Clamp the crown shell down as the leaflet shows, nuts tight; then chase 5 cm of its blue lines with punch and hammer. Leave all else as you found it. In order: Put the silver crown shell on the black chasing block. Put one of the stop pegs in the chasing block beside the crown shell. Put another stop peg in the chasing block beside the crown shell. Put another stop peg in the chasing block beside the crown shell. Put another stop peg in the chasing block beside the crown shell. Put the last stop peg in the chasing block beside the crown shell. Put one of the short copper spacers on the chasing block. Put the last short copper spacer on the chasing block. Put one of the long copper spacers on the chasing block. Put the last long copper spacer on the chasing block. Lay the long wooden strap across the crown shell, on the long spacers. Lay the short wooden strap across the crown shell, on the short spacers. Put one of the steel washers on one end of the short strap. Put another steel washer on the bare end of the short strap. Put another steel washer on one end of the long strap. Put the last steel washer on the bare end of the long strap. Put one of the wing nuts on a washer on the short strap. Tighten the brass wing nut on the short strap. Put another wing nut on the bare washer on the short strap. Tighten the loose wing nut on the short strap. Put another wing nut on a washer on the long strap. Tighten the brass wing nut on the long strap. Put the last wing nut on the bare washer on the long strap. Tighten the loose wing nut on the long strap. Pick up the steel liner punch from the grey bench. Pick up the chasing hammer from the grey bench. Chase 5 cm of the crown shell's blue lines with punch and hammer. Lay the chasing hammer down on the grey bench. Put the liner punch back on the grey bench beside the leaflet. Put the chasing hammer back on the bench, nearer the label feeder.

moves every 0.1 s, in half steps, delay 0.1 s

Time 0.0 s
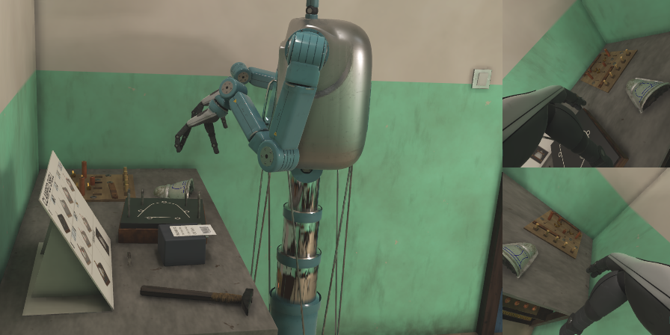C515 R471616842500600500400500508096t515488623i521606624m504606625e564578863 L467618747500600500600500492096t515512623i521394624m504394625e528607693

hold
R494502494500496500500t500505501i500495501m500495500
R484504486500490500500
R473506476500480500500t500504501i500494501m500495500
R460510463500470500500t500502500i500499500m500499500
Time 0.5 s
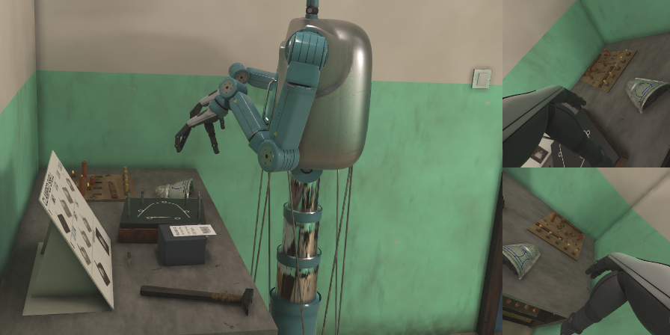C515 R469617840500600500400500503094t515493624i521601625m504602625e562578863 L467618747500600500600500492096t515512623i521394624m504394625e528607693

R452512456501466503500t500510502i500494501m500497500
R449512452501464503500t500502500i500499500
R449512452499462502500t500508501i500495501m500497500
R449512452499462502500t500515501i500490501m500494500
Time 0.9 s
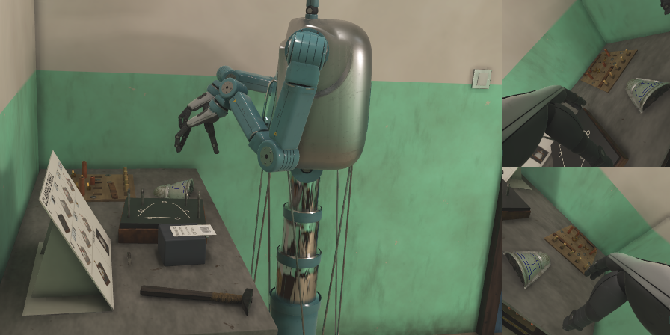C515 R459620830500600501403500478085t515498625i521597626m504599625e551580863 L467618747500600500600500492096t515512623i521394624m504394625e528607693

R449512452499464502500t500497499i500502499m500499500
R449512451499464502500m500501500
R449512451499464502500i500507499
R449512452501462503500
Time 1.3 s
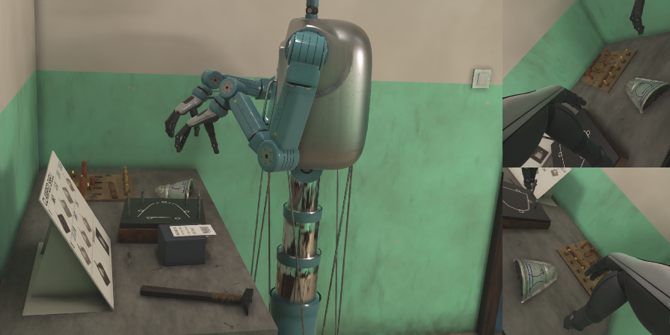C515 R448622820499600500412499452084t515498625i521597625m504597625e537582859 L467618747500600500600500492096t515512623i521394624m504394625e528607693

R449514452502462501500
R449514452500464500500
R449512452499464502500
R449512452501462503500
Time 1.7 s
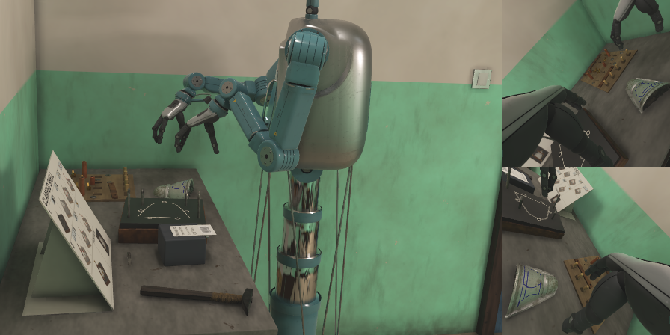C515 R437625810498600500429499430087t515496624i521598626m504598625e522584851 L467618747500600500600500492096t515512623i521394624m504394625e528607693

R451512453501464503500
R453512454501466503500
R460510463499472502500
R471506473500478500500
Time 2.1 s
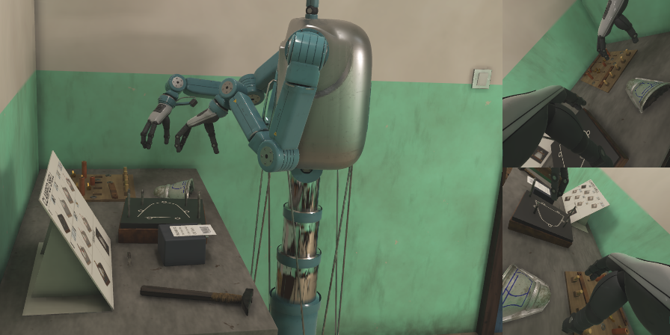C515 R426628800497600500449499414087t515496624i521598626m504598625e508582841 L467618747500600500600500492096t515512623i521394624m504394625e528607693

R484504486500488500500
R494502494
hold
hold
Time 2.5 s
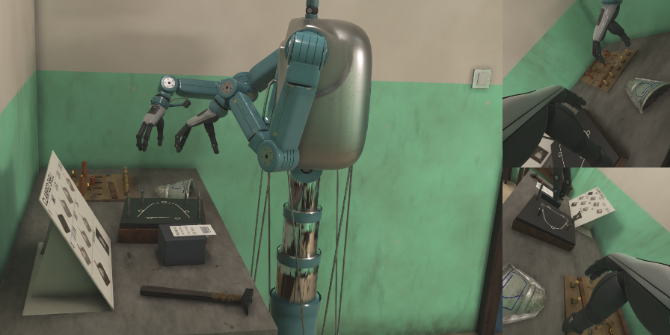C515 R423629797497600500456498410087t515496624i521598626m504598625e502580836 L467618747500600500600500492096t515512623i521394624m504394625e528607693

hold
hold
Le487498489
Le478498484
hold
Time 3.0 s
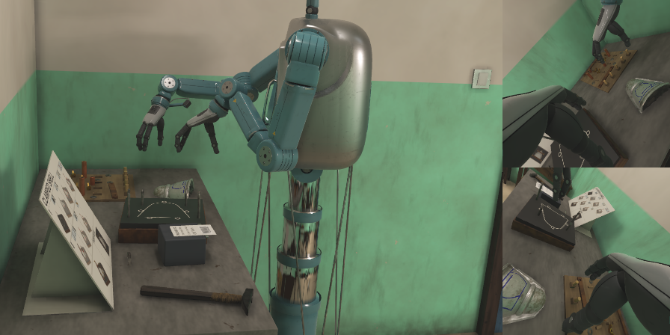C515 R424629797497600500456498410087t515496624i521598626m504598625e502580836 L467618747500600500600500492096t515512623i521394624m504394625e527606692

hold
hold
B499499501
B494493509
B486483521
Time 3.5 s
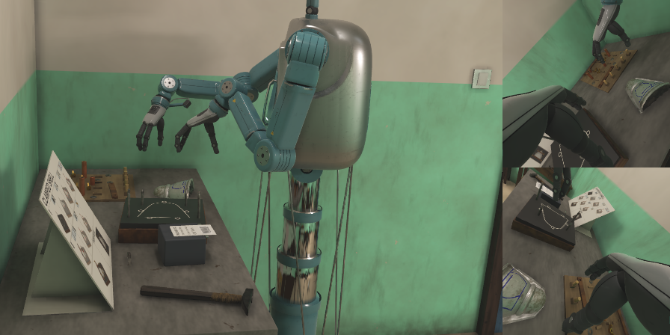C515 R424629797497600500456498410087t515496624i521598626m504598625e502580836 L467618747500600500600500492096t515512623i521394624m504394625e526606691

B477472534
R504498506 B470462544
B466457551
B466456553
